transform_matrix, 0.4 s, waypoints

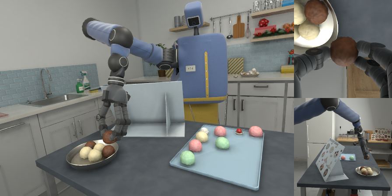R 881 -338 125, 31 -12 -94, 38 92 1, 41, tips 0 -32 176, 15 31 178, -15 31 178. Camera 1425 -34 371, -94 -26 -20, -25 96 -9
matrix: -0.871 0.381 0.310 0.881 0.362 0.924 -0.120 -0.338 -0.332 0.008 -0.943 0.125; gripper: 0.041; thumb: 0.000 -0.032 0.176; index: 0.015 0.031 0.178; middle: -0.015 0.031 0.178

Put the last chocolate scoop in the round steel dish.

matrix: -0.815 0.500 0.293 0.895 0.471 0.866 -0.168 -0.459 -0.338 0.001 -0.941 0.086; gripper: 0.026; thumb: 0.000 -0.026 0.175; index: 0.015 0.025 0.177; middle: -0.015 0.025 0.177
